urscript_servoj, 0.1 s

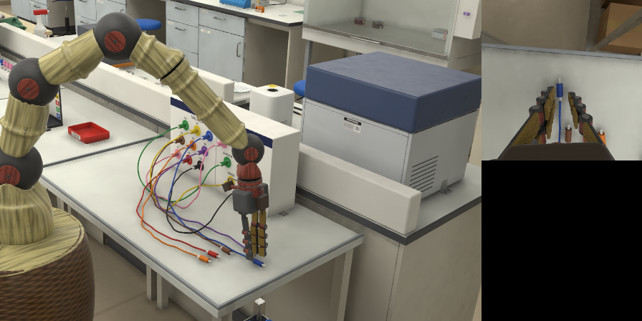R joints 39 16 33 87 -10 38 51, 483 -401 41, 1 -14 -99, -99 -12 1, 25. Torso joints 131. Base. Camera -499 -1369 889, 63 67 -39, 74 -67 4
servoj([0.6790, 0.2851, 0.5767, 1.5247, -0.1682, 0.6584, 0.8971])
rq_move(206)
set_torso([0.131])
set_base([0.000, 0.000, 0.0000])

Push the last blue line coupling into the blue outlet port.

servoj([0.6738, 0.2880, 0.5850, 1.5280, -0.1732, 0.6479, 0.9233])
rq_move(208)
set_base([0.000, 0.000, 0.0001])
